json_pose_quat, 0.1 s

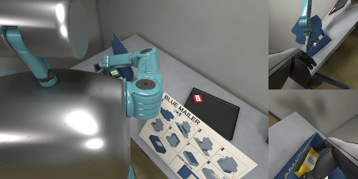R 563 -30 819, 3 -6 -100, 91 42 0, 84, tips 16 -1 124, 21 99 125, 5 99 125. L 364 221 923, 19 -1 -98, -64 76 -13, 36, tips 15 -21 124, 21 -73 126, 4 -72 125. Base. Camera -206 -197 1622, 62 -3 -79, -3 -100 1
{"right": {"position": [0.563, -0.030, 0.819], "rotation": [0.030, 0.537, 0.843, -0.019], "gripper": 0.084, "thumb": [0.016, -0.001, 0.124], "index": [0.021, 0.099, 0.125], "middle": [0.005, 0.099, 0.125]}, "left": {"position": [0.364, 0.221, 0.923], "rotation": [0.088, -0.344, 0.934, -0.040], "gripper": 0.036, "thumb": [0.015, -0.021, 0.124], "index": [0.021, -0.073, 0.126], "middle": [0.004, -0.072, 0.125]}, "base": [0.000, 0.000, 0.000]}

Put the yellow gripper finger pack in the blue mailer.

{"right": {"position": [0.563, -0.029, 0.811], "rotation": [0.031, 0.537, 0.843, -0.018], "gripper": 0.070, "thumb": [0.016, 0.005, 0.125], "index": [0.021, 0.095, 0.126], "middle": [0.005, 0.097, 0.125]}, "left": {"thumb": [0.016, -0.021, 0.124], "index": [0.021, -0.072, 0.126]}}
